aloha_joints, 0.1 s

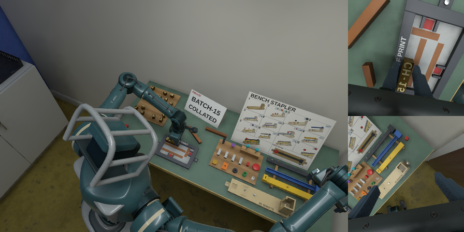R joints 125 55 -98 52 -89 102 -172, 531 -517 384, 29 -5 -96, -20 -98 -1, 110. L joints 94 31 -109 106 89 -73 9, 420 100 47, 1 -1 -100, -91 -42 0, 27. Torso joints 353. Base. Camera -37 -395 1203, 38 45 -81, 76 -65 1
[1.646, 0.543, -1.895, 1.858, 1.548, -1.273, 0.166, 0.25, 2.182, 0.960, -1.704, 0.916, -1.559, 1.783, -3.008, 1.00, 0.353, 0.000, 0.000, 0.000]

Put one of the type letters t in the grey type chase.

[1.683, 0.643, -1.891, 1.864, 1.580, -1.298, 0.196, 0.31, 2.183, 0.958, -1.704, 0.914, -1.560, 1.784, -3.009, 1.00, 0.352, 0.000, 0.000, 0.000]
